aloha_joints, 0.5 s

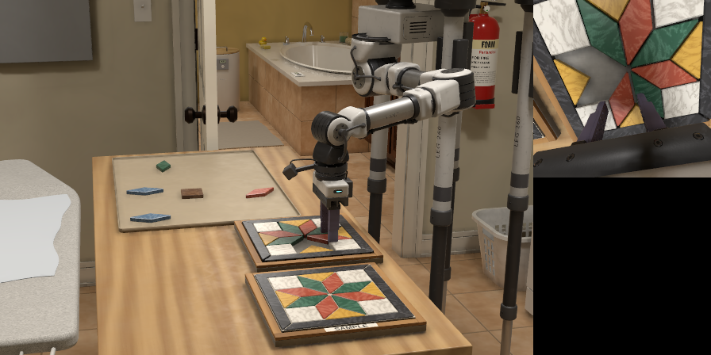R joints -92 95 97 88 85 83 18, 618 424 36, 0 1 -100, -24 -97 -1, 47. Torso joints 653. Base. Camera 1436 1832 655, -41 -86 -29, -90 43 0
[-1.604, 1.654, 1.692, 1.538, 1.488, 1.449, 0.316, 0.43, 0.653, 0.000, 0.000, 0.000]

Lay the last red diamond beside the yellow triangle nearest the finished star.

[-1.620, 1.695, 1.659, 1.621, 1.455, 1.475, 0.241, 0.40, 0.653, 0.000, 0.000, 0.000]
